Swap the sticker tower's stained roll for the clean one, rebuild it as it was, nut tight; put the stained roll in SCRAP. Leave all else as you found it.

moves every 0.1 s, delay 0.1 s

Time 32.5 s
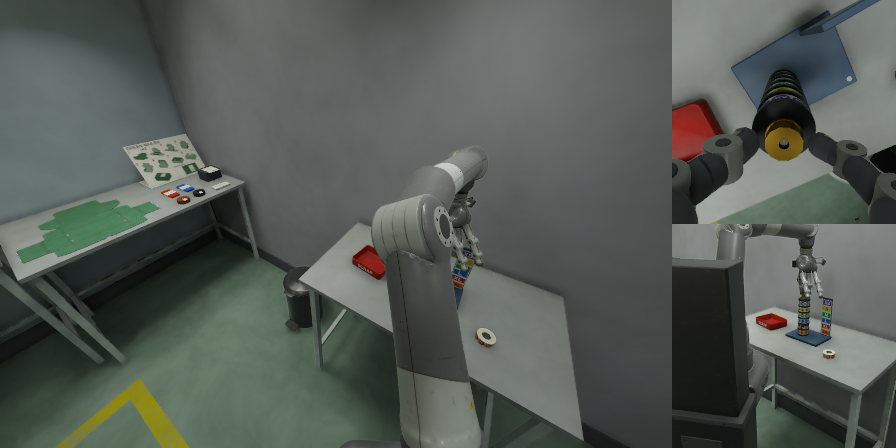C535 R589628401500600499532499405040t500467675i530624657m500530678r470624657e530556323

R500500500500553500500
R500500500500553500500
R500500500500553500500
R499500500500550500500
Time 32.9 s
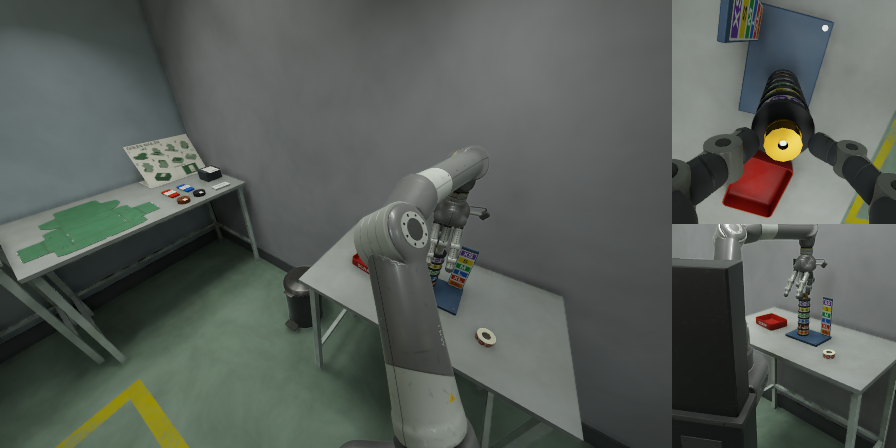C535 R589628401500600500451499413040t500467675i530624657m500530678r470624657e524563328

R500501500500545500500
R500501500500532500500t500507501m500496501
R500500500500514500500t500509501
R501500499500503501500t500504500m500496500
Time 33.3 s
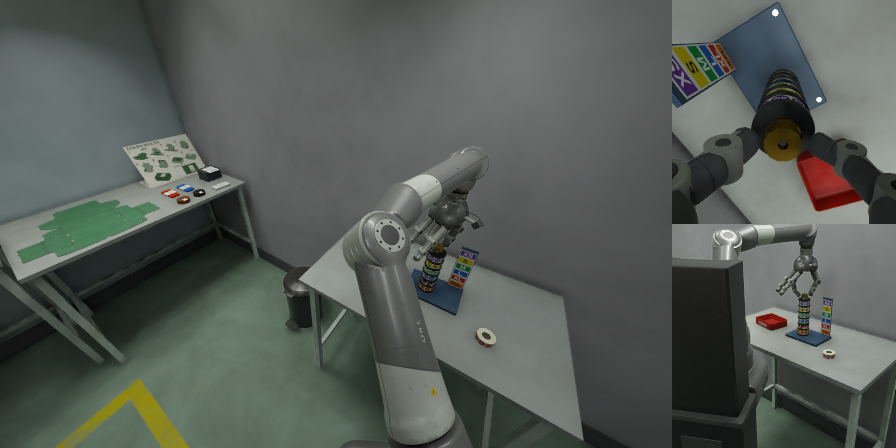C535 R589628401500600500407500462038t500468675i530624657m500530678r470624657e519571332

R501500499t500500499m500494500
Rt500504499m500496499
Rt500513496i500496504m500484494r500496504
Rt500523492i500493506m500470486r500493506
